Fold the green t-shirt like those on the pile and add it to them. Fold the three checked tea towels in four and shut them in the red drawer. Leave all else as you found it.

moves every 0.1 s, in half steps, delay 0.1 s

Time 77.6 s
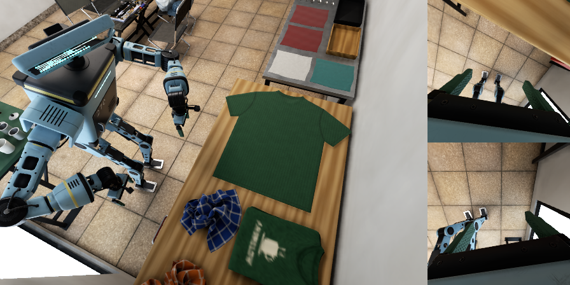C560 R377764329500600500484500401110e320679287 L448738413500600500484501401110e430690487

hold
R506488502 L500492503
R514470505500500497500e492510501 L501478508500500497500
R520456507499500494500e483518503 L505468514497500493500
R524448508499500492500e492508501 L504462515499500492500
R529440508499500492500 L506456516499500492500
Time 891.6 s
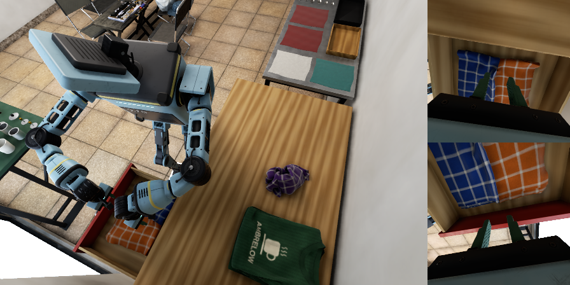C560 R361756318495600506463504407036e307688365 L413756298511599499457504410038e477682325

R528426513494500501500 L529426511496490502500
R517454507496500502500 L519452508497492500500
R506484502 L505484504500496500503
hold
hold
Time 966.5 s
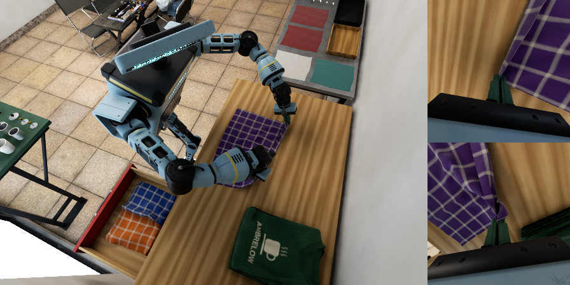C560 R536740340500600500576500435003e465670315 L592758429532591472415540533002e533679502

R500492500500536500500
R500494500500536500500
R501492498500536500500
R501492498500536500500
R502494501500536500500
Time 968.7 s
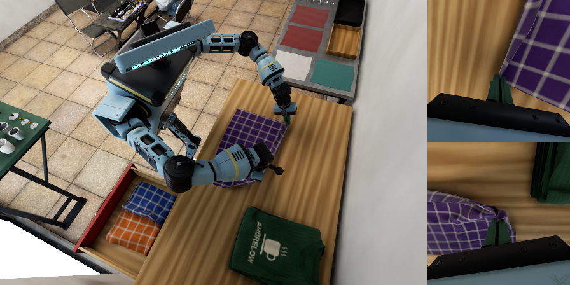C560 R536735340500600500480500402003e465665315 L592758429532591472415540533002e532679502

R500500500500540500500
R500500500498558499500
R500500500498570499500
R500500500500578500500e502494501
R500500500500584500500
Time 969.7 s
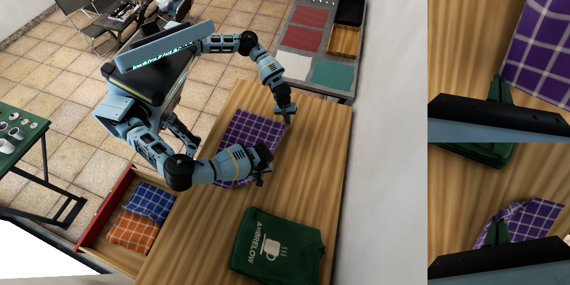C560 R536735340500600500400500493003e465663316 L592758429532591472415540533002e532679502

R500500500500558500500
R498500499498536499500e500492500
R498500499498514499500
hold
hold
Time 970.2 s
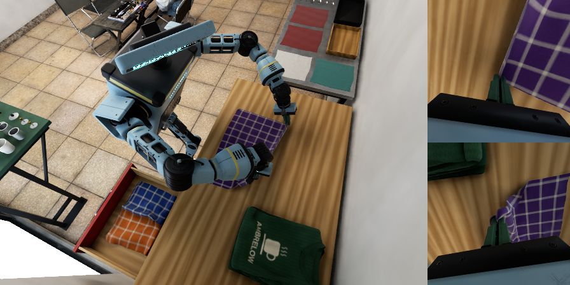C560 R536735340500600500404500529003e465662316 L592758429532591472415540534002e533679502

hold
R515512496498500499500 L502500504
R531524495498500496500 L503500507
R536528499497498493500 L504500508
R536528499499498492500 L505498506
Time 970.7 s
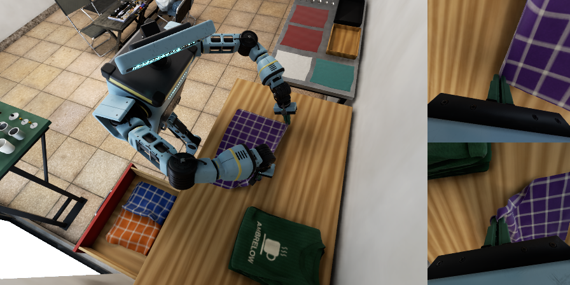C560 R540738340502600499404502529003e467664318 L592758430532591472415540533002e533679503

R533538492497500490500 L505496506
R531548488497500490500 L505498506
R531550485495500489500 L505500506
R529548487497500488500e509524514 L504502508
R521536491497500490500 L504502508
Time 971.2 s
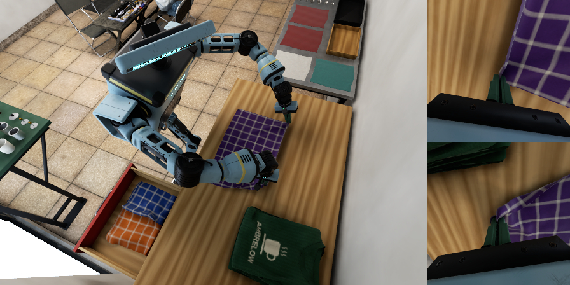C560 R549750337511599496405512528003e471672322 L593758431532591472415540533002e532679504

R513524492497500493500 L504502505
R507520493499500494500
R507518493 L503500502
R505510494500500497500 L503500502
R501504498498500499500
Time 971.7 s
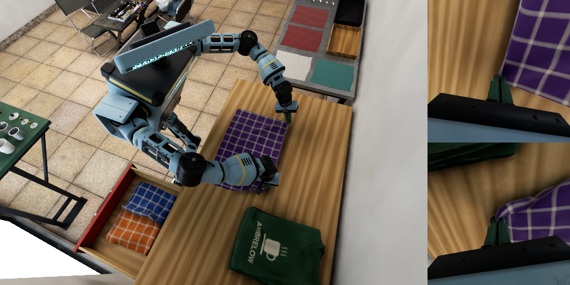C560 R553756335516599496405517528003e472677324 L594758432532591472415540533002e532679504

hold
hold
hold
R501498498500500500507
R502498497
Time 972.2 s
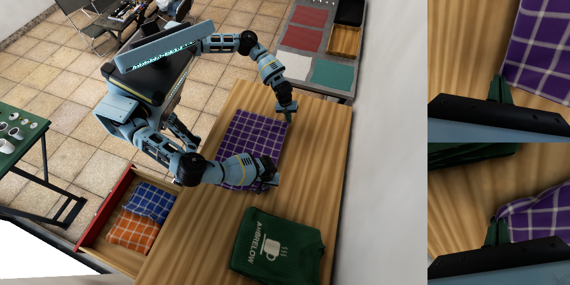C560 R553757335517598495405517528004e472677325 L594758432532591472415540533002e532680504

R505498496500502500510
R507498497
R507496497500500500510
R505496496
R505494496500498500507
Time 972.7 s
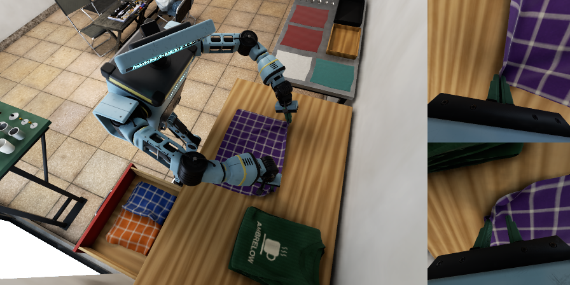C560 R554756334517598495406517528030e473677326 L594758432532591472415540533002e532680504

R505486494497494500500
R504474491496488499508
R503468490497484500500
R500468490496484502505
R495468489493478503500
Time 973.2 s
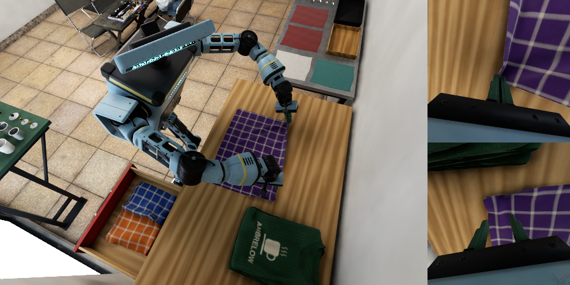C560 R555750332517598495403518519050e473675325 L594758432532591472415540533002e532680504

R491470489490470503505
R491470489490468503500
R490470490490466503505e489474487
R490470490490466503500e489472487
R490472490493470503500
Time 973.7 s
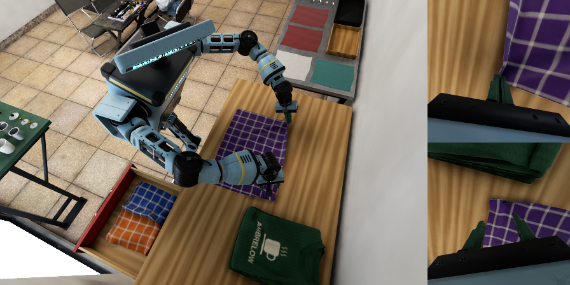C560 R553741329517598490402516488060e470669322 L594758432532591472415540533002e532680504

R495484494496482502500
hold
R499500502
hold
hold
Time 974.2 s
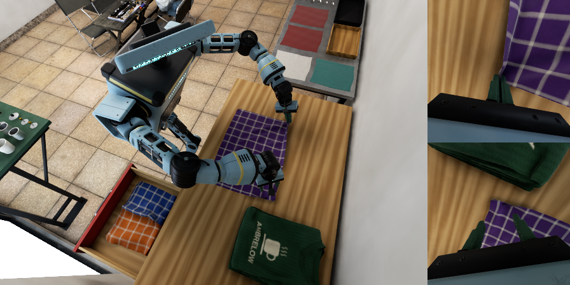C560 R552738328517598490404514477060e469666320 L594758432532591472415540533002e532680504

hold
L496500502 B501500500
L489500505 B505500500
L484500508 B509500499
L483502507 B511500499
L481504509 B512500499
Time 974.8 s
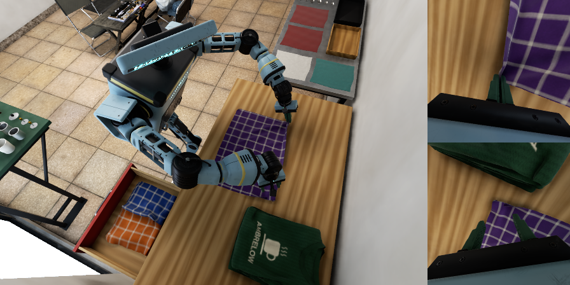C560 R554738327517598490404514477060e470666319 L594758432532590472415541534002e534679505

L479502512 B512500500
L479500509 B511500500
L485500507 B508500499
R500500500 L490500503 B505500499
hold
